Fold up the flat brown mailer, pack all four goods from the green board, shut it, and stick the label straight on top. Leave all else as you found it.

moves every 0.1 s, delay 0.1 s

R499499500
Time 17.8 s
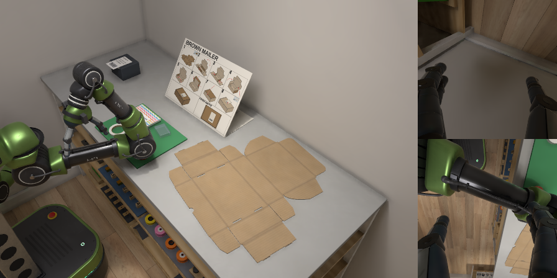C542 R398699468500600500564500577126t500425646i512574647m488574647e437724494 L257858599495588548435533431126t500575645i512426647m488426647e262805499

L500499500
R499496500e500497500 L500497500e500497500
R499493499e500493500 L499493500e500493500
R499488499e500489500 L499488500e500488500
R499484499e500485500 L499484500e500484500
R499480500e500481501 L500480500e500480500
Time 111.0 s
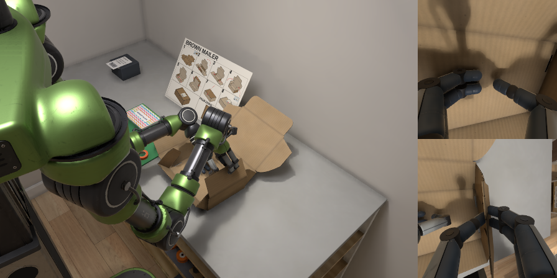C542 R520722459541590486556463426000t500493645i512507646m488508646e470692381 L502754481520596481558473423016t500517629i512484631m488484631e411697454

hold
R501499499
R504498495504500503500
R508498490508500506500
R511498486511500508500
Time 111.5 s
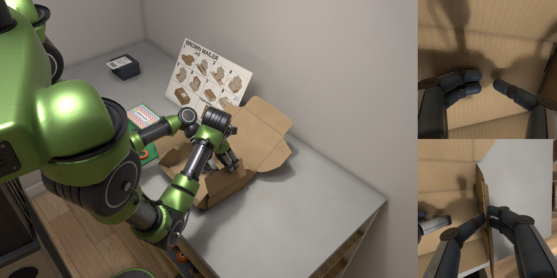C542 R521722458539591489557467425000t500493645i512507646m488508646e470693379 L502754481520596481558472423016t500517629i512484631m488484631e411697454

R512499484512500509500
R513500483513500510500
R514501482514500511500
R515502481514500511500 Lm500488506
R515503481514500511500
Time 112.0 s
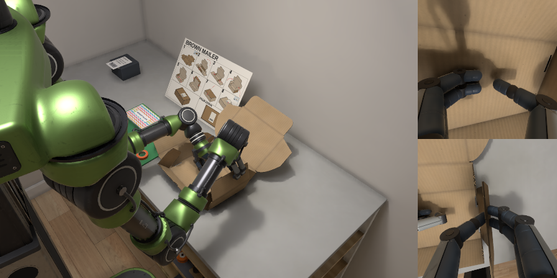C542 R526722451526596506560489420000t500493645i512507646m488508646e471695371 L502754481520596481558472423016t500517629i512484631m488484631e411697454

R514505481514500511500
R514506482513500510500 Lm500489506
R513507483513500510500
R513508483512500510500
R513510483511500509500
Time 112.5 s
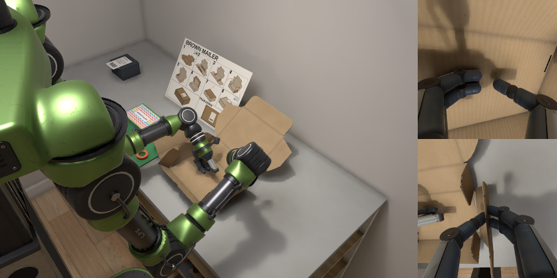C542 R531724444512596525560513421000t500493645i512507646m488507646e471697364 L502754481520596481558472423016t500517629i512484631m488484631e411697454

R513511483510500508500t500519490i500486494m500485493
R509508488507500505500t500506497i500495498m500495498
Rt500499500i500501500m500501500
Rt500498500i500502500m500502500
Rt500497500i500503500m500503500
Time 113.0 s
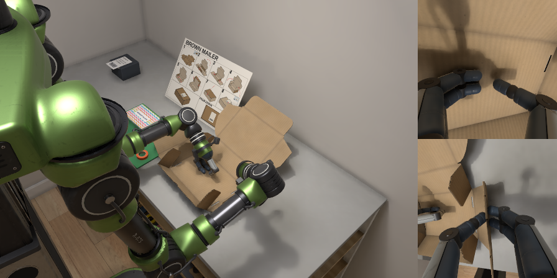C542 R534727440505594534558524422001t500491646i512509647m488509646e471697361 L502754481520596481558473423016t500517629i512484631m488484631e411697454

Rt500497500i500504500m500504500
Rt500491500i500508500m500508500 Lm500490505
Rm500506500
R500500500t500494500
Ri500502500
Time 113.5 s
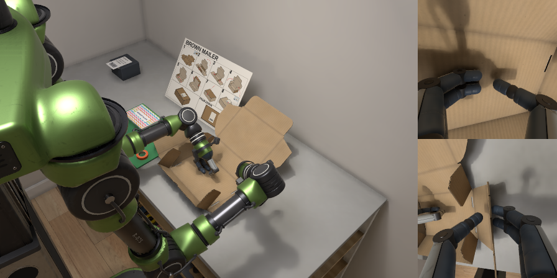C542 R534727440506594534558524422017t500482646i512517646m488516646e471697361 L502754481520596481558473423016t500517629i512484631m488484631e411697454

Li500500499
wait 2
R503486496501500501500t500492500i500508500m500508501 Lm500491506
R503473492502500501500t500496500i500504500m500505501
R491465491501500497500t500491500i500509500m500510500
R473467493500501492500
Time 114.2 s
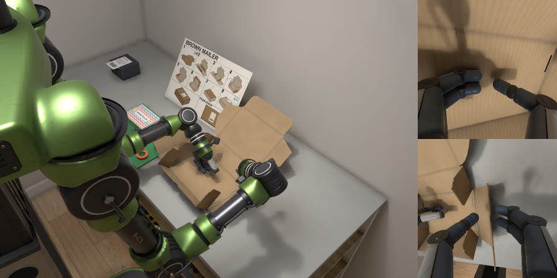C542 R535720438506594535558525423029t500476646i512522647m488522647e472697361 L502754481520596481558473423016t500517629i512484630m488484631e411697454

R455473497498501487500
R445479499498502483500i500503500
R440482501497502482500
R442484501497502482500 Lm500491506
R458488501
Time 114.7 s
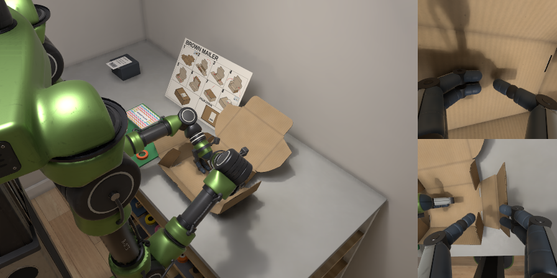C542 R514711438527591531560509421039t500471646i512528647m488528646e456699351 L502754481520596481558473423016t500517629i512484630m488484631e411697454

R477493500500501493500
Lm500491506
hold
hold
Lm500492506
hold
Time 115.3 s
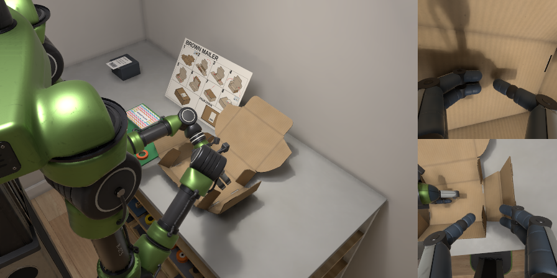C542 R509710438533589531560506420040t500471646i512528647m488528646e452699347 L502754481521596481558473423016t500517629i512484630m488484631e411697454

hold
R500501501
R501502501
hold
hold
R500500500
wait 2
Rt500497501i500502501m500502501
Rt500486503i500513503m500513503
Rt500472503i500529503m500525503
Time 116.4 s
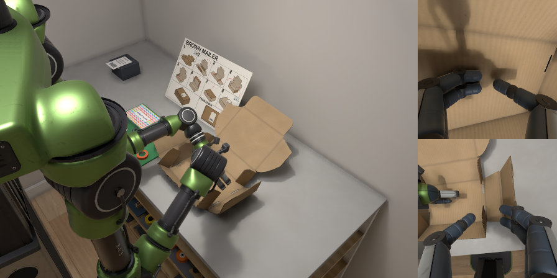C542 R509710438533589531560506420042t500470646i512529647m488529647e452699347 L502754481520596481558473423016t500517629i512484630m488484631e411697454

Rt500464501i500539500m500538501
Rt500468497m500535497
Rt500479496i500521496
Rt500489497
Rm500504499
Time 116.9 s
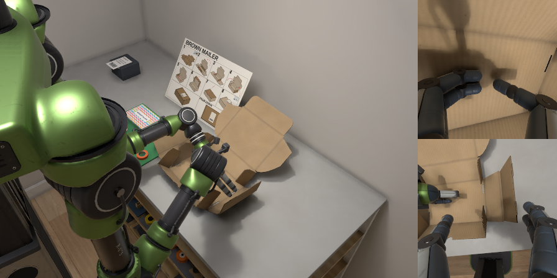C542 R509710438533589531560506420126t500428646i512571648m488572647e452699347 L502754481520596481558473423016t500517629i512484630m488484631e411697454

hold
R500501501499500500500t500509500i500492500m500491500 L499507498t500501500i500499500m500490505
R499504502t500512500i500488500m500488500 L498502498499500499500
R498507503499500499500t500511500i500489500m500489500 L497498498500500499500m500489505
R498508503t500510499i500490499m500489499 L496493499501500499500t500501500
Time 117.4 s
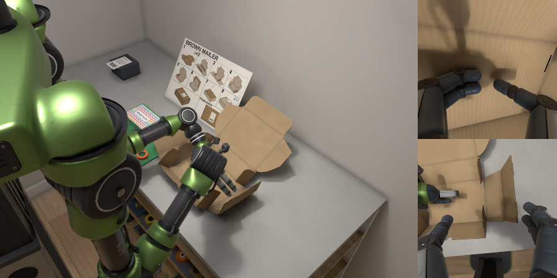C542 R509711438533590530560505420110t500436646i512563647m488563647e452699347 L502754481520596481558473423018t500518629i512483630m488483632e411697454

R497508503t500511500i500489500m500489500 L495490499
R496508502500500499500t500511500i500489500m500489500 L495487500502499499500
R496508502t500512500i500488500m500488500 L493484501503499499500t500504500i500496500m500493500
R497509503500500498500t500511498i500489497m500488496 L491480502505499499500m500499497
R497509503t500511494i500489493m500488493 L487476503506499498500m500504496
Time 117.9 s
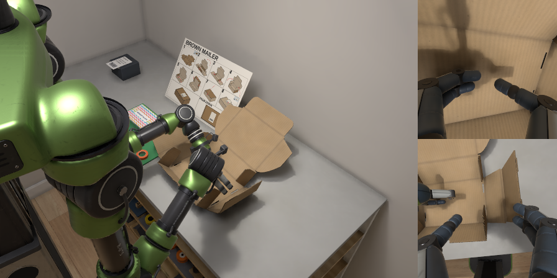C542 R508715440534589529560504420077t500452645i512546646m488546646e451699346 L500749481521596485558475423027t500521630i512481630m488472635e408698452

R497509503t500512488i500487487m500487486 L485474503507499498500m500506496
R497508502500500499500t500512485i500488486m500488487 L483474504508499498500
R497508502t500511489i500489490m500490491 L483474504508499498500
R497508503500499498500t500511494i500490495m500490496 L483474504508499498500
R497509503t500502498i500499499m500500499 L483474504508499498500m500501500
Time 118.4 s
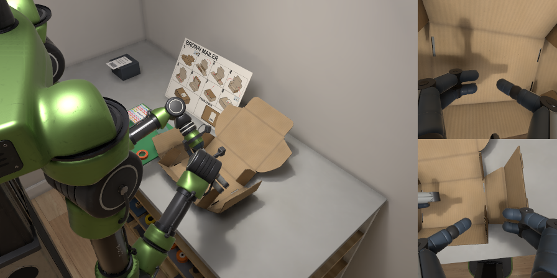C542 R507718441535589529560502420041t500470630i512528631m488528631e451699345 L494738483525597496559481421027t500522630i512479630m488478631e401699448

R497509503t500508497i500495498m500495498 L483475505509499498500
R498509503500500499500t500503500i500499500m500499500 L482476505509498497500
R498509503t500507497i500494498m500494498 L480478506509498497500t500501500i500498500m500499500
R497508502500500499500t500501501i500498501m500498501 L477481506509499497500
R497508502t500504499i500497500m500497500 L475485507510499496500t500501500
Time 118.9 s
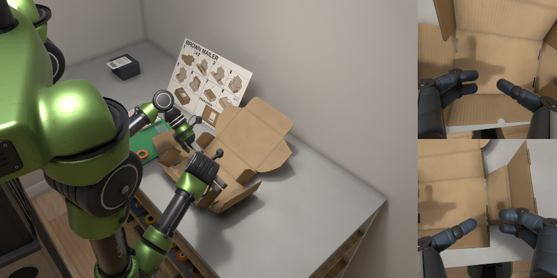C542 R507722442537588529561501420029t500477627i512523629m488523629e450699344 L486729486529595508560489421028t500523630i512478630m488478631e395699443

R497508502500500499500t500509496i500493498m500493498 L473489508510499496500
R498509502500500499500t500500501i500499500m500499500 L472492508510499496500
R498510502t500504499i500496499m500496499 L472495509509500496500
R498511501500500499500t500496504i500502502m500502502 L472497509509500495500
R499511501t500497502 L472498509509500495500
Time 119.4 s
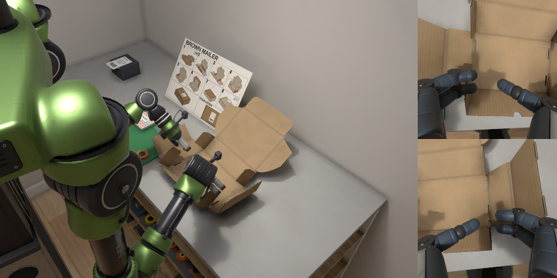C542 R506726443538588529561500420021t500481627i512519629m488519629e450699343 L475725490534592521560495420029t500523630i512477630m488478631e386699434

R499512500 L475501507509499496500t500498499i500501500m500501499
R499512500 L480506505507499497500t500496498i500503499m500503499
R499512499m500501500 L487511503505499498500t500499500i500501500m500501500
R499512499 L492514502i500501500
R499512499 L496515500
